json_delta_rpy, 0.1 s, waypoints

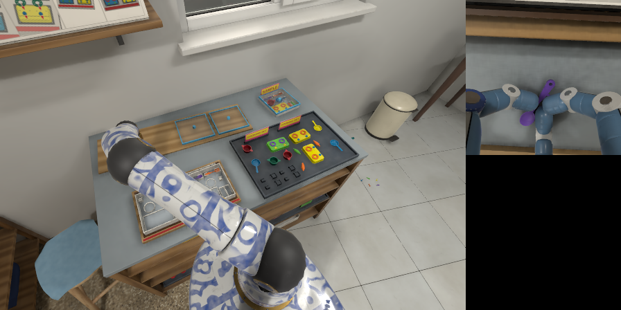R 608 210 4, 0 1 -100, 48 88 1, 4, tips 0 -14 132, 6 5 132, -7 5 132. Base. Camera 7 118 782, 55 -27 -79, -44 -90 0

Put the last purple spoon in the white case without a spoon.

{"arm": {"position": {"x": 0.2, "y": 0.1, "z": 11.3}, "rotation": {"roll": 0.0, "pitch": -0.1, "yaw": 0.5}, "grip": 0.00, "thumb": {"thumb_x": 0.0, "thumb_y": 3.0, "thumb_z": -1.4}, "index": {"index_x": -2.4, "index_y": -2.3, "index_z": -2.0}, "middle": {"middle_x": 2.3, "middle_y": -2.1, "middle_z": -1.9}}, "base": {"forward": 0.5, "left": 0.3, "turn_left": 0.0}}
